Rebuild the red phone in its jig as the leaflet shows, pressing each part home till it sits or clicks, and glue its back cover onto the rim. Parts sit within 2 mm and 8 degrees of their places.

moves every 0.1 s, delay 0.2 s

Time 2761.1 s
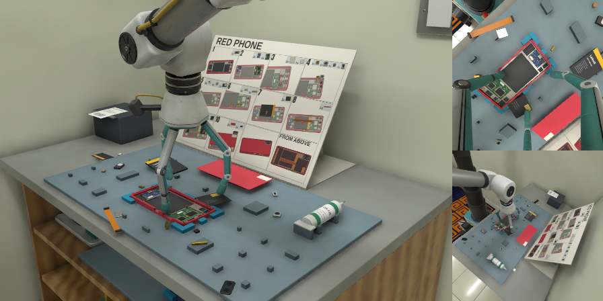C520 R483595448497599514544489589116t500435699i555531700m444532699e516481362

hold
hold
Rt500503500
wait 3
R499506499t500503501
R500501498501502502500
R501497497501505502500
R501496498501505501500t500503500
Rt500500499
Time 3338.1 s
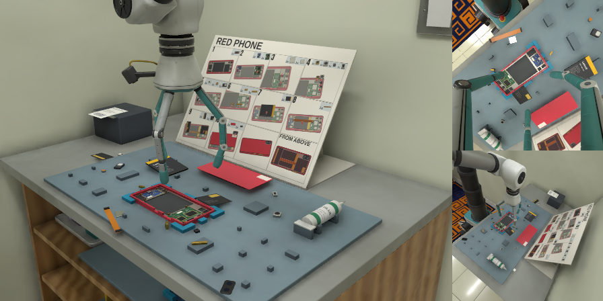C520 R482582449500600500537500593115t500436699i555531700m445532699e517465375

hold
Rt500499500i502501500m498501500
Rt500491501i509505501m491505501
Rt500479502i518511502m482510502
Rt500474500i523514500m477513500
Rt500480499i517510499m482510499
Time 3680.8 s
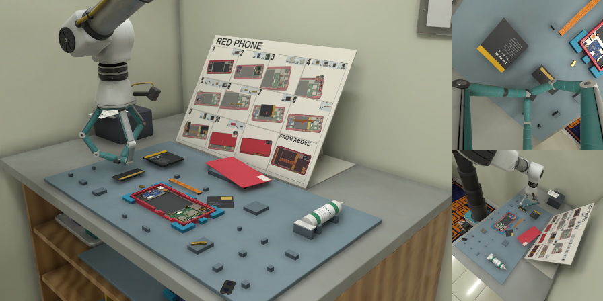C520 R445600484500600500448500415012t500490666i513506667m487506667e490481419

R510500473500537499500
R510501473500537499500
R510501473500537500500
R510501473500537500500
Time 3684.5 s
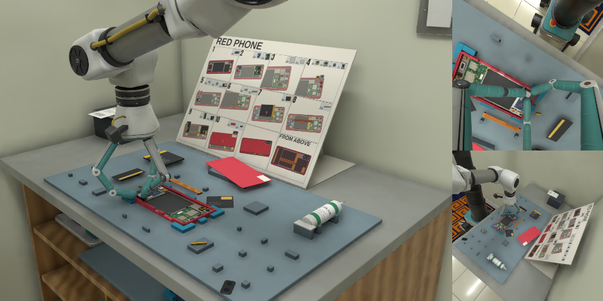C520 R462603448500600500429500571013t500490666i513506668m487506667e508493378

hold
Ri502501500
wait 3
R498499500
R498497500t500499500i501501500m499501500
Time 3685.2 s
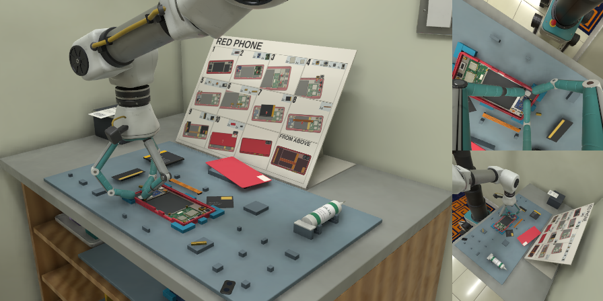C520 R462603448500600500429500571018t500487666i515508667m485507667e508493378

R498493500t500497500
R499491500t500496501i500501500m500501500
R499492500i499500500
hold
hold
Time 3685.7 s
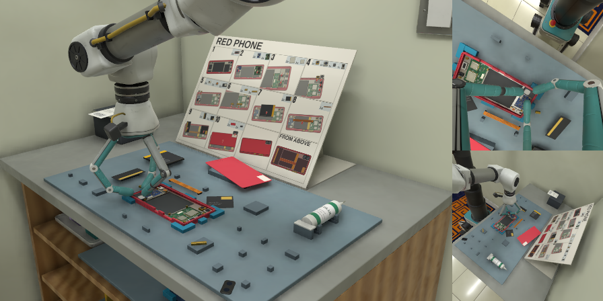C520 R462601448500600500429500571021t500484666i516509667m484508668e509493378

hold
hold
R497501500501500502500t500498500i501501500m499501500
R496501502504500504500
R494503504507500507500
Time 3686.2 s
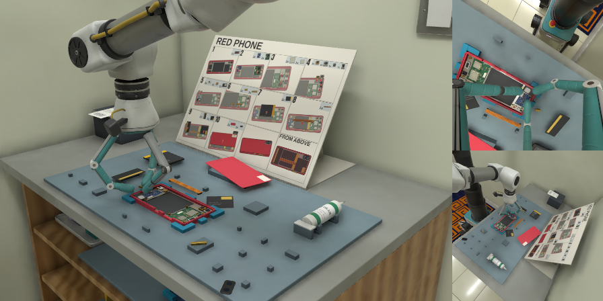C520 R462600448500600500429500571022t500483667i515508667m485508668e509492378

R492503506510500509500
R491503507511500510500
R492503507510500510500
R494502505508500508500
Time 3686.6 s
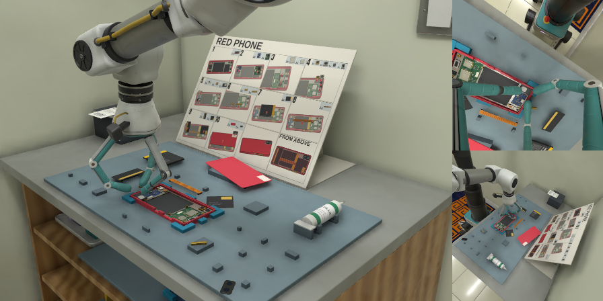C520 R460601450492599508430489570024t500481667i516509667m484509668e510493373

R496503503505500505500
R496504502503500503500
R497505501
R498506500
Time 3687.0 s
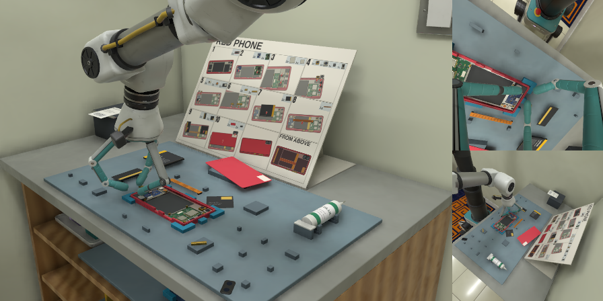C520 R458601452484597516431477569025t500481667i516509667m484509668e511494367

R498506500
hold
Rt500500501
Rt500499502
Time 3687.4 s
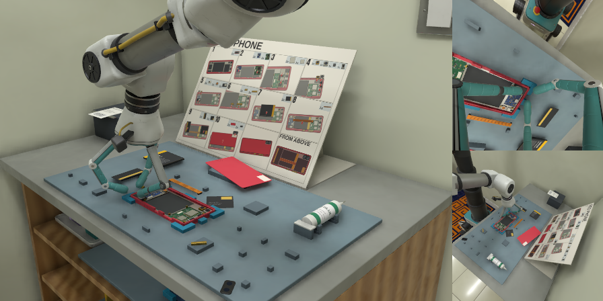C520 R458603453483597517431476569024t500482666i516509667m484509668e510495367

hold
Rt500498503
hold
R498503499t500497503
Rt500497503
hold
Rt500496503
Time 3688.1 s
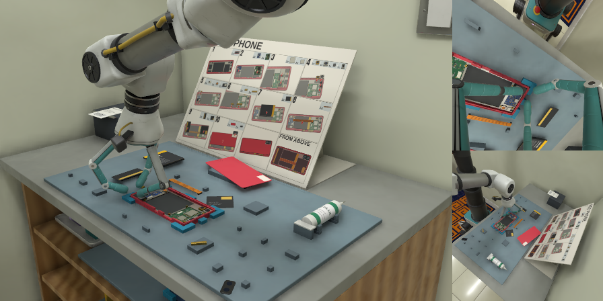C520 R458603453483597517431476569023t500483667i516509667m484509668e510495367

R498502499
R498498499
R498493499t500493503i502501500m498501500
R495489502502500502500t500487502i507504500m493504500
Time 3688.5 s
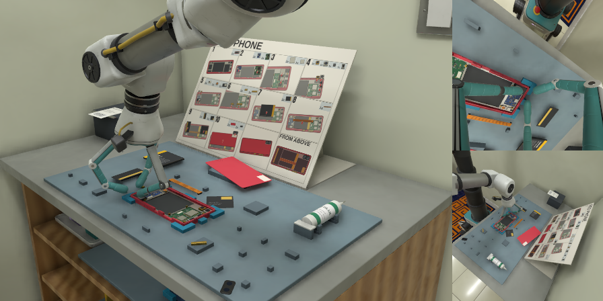C520 R457603453483597517431476569024t500483667i516509667m484509668e510495367

R492488506505500504500t500484500i509505500m491505500
R489491509507500506500t500494498e503496494
R489496509507500507500t500501498m497502500
R490499508506500506500t500503499
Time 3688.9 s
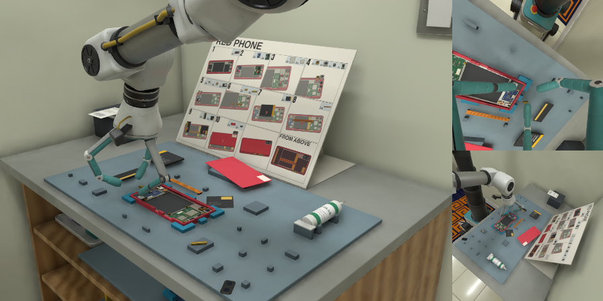C520 R456599454480596520432472568046t500467669i524514667m476513668e511494366

R493501506504500504500
R495503503
R497505501501500501500
R498507500
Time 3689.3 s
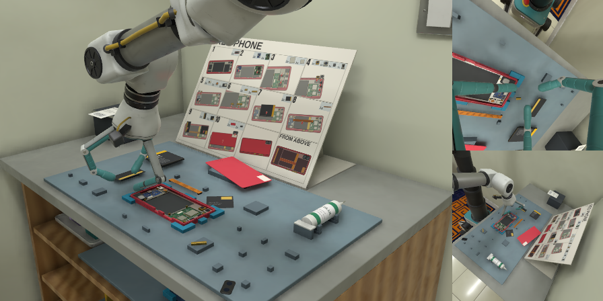C520 R453598457474593526434464566046t500471668i525515667m475515668e511494364

R498506499
R499503498
R499499498
R499497498
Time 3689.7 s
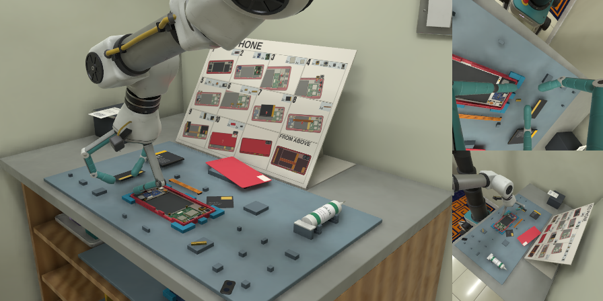C520 R453600457474593526434463566046t500471668i525515667m475515668e511495364

R499497500
R498499500
hold
hold
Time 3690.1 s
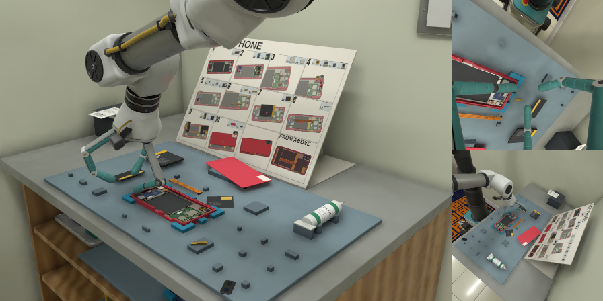C520 R453599457474593526434463566046t500471668i525515667m475515668e511495363

hold
R498499499
R499497499
R501495497
R504495494
R509497489
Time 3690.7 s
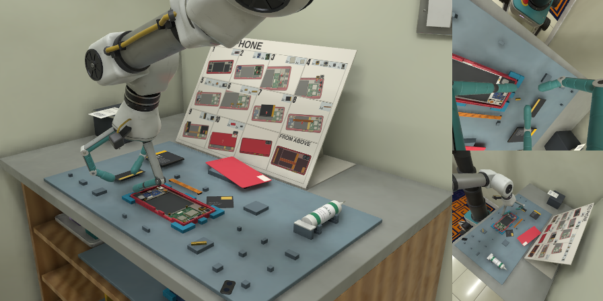C520 R453598457474593526434463566046t500471668i525515667m475515668e511495363

R512501485
R514504483
R515505483
R513505485
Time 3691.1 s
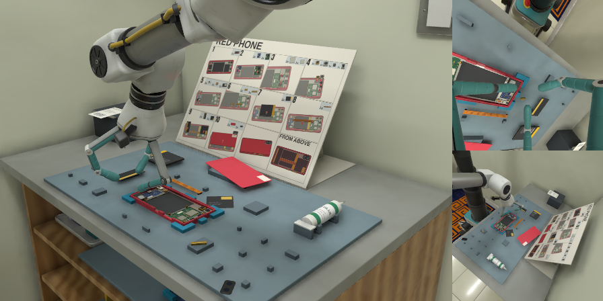C520 R456597454474593526434463566046t500471668i525515667m475515668e512493360

R510504488
R505503492
hold
hold
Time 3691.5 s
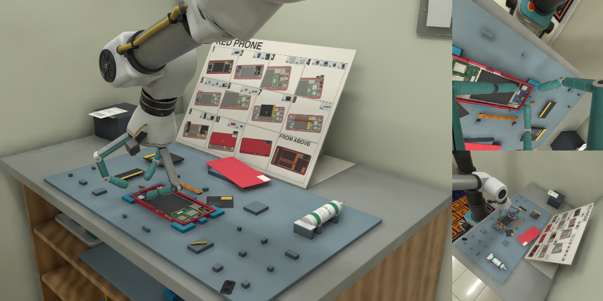C520 R461599449474593526434463566046t500471668i525515667m475515668e513491355

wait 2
R493500505
R487500511
R479500519
R476499523e496507528
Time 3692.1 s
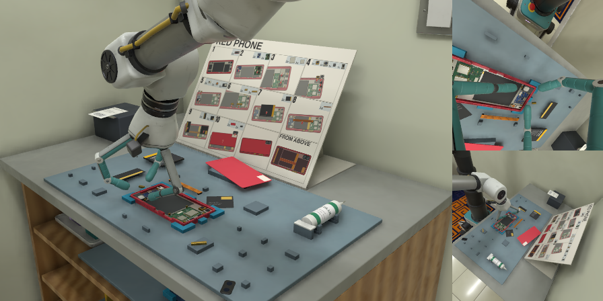C520 R461599449474593526434463566046t500471668i525515667m475515668e513491354

R477499521e496506526
R483499516e497503520
R490502508
R495505503
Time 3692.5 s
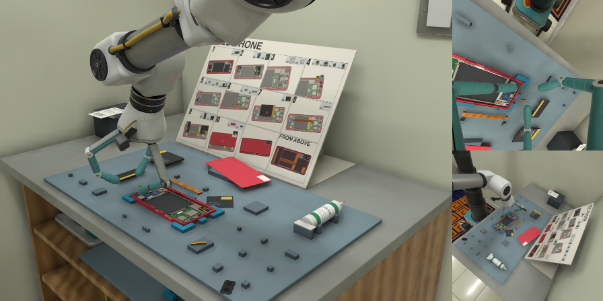C520 R455598456473593526434463566046t500471668i525515667m475515668e511494361

R498506500
R498506499
R499502498
R500499497
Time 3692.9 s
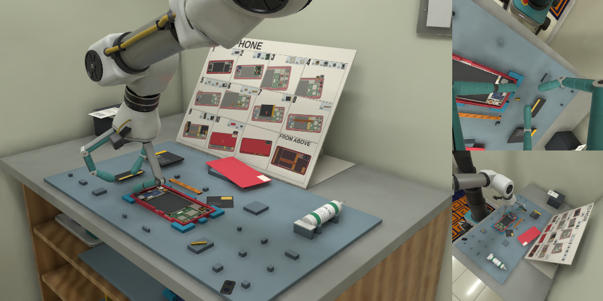C520 R453599458474593526434463566046t500471668i525515667m475515668e511495364

R500498498
R499498499
R498499500
hold
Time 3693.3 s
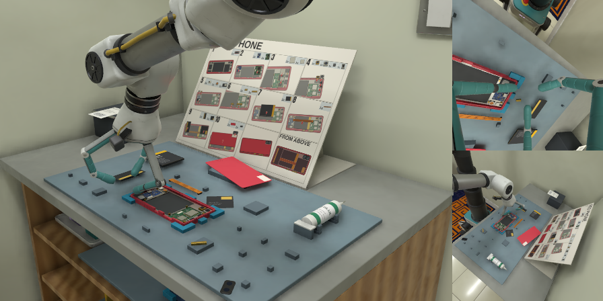C520 R453599457474593526434463566046t500471668i525515667m475515668e511495363

hold
hold
R498499500
R499497499
R501495497
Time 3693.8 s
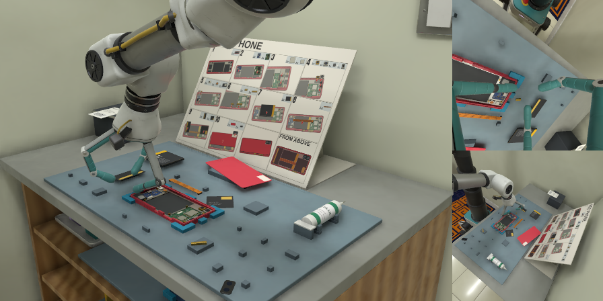C520 R453599457474593526434463566046t500471668i525515667m475515668e511495363

R504494494
R509497489
R512501485
R514504483
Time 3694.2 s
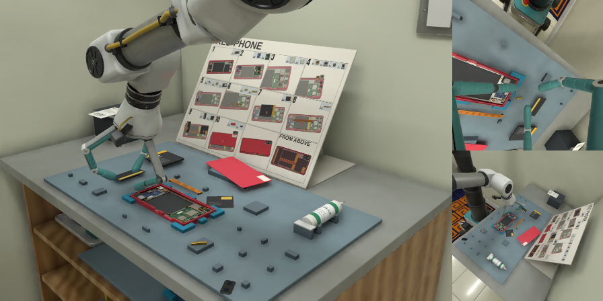C520 R454597456474593526434463566046t500471668i525515667m475515668e511494363

R515506483
R512505485
R510505488
R505503492
